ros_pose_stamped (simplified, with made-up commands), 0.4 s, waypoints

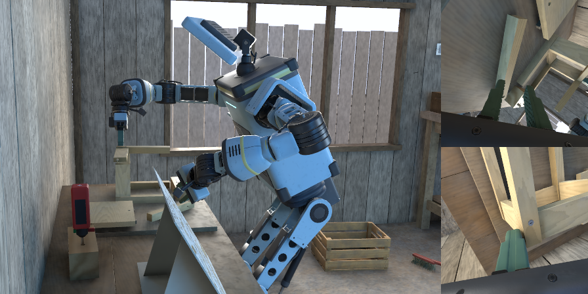R 562 -103 971, 3 33 -94, 6 94 33, 0. L 388 296 898, 28 -75 -60, 39 -48 79, 29. Base. Camera 614 1930 1405, -21 -96 -21, -98 21 2
right_pose: {position: {x: 0.5616, y: -0.1031, z: 0.9712}, orientation: {x: 0.032, y: 0.985, z: 0.168, w: 0.008}}
right_gripper: {position: 0.0000}
left_pose: {position: {x: 0.3876, y: 0.2964, z: 0.8977}, orientation: {x: 0.859, y: 0.245, z: 0.035, w: 0.448}}
left_gripper: {position: 0.0293}
base: {forward: 0.0000, left: 0.0000, turn_left: 0.000}

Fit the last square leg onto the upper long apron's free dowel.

right_pose: {position: {x: 0.5615, y: -0.1027, z: 0.9714}, orientation: {x: 0.032, y: 0.985, z: 0.169, w: 0.008}}
right_gripper: {position: 0.0003}
left_pose: {position: {x: 0.4024, y: 0.2658, z: 0.8965}, orientation: {x: 0.922, y: 0.294, z: -0.057, w: 0.245}}
left_gripper: {position: 0.0438}
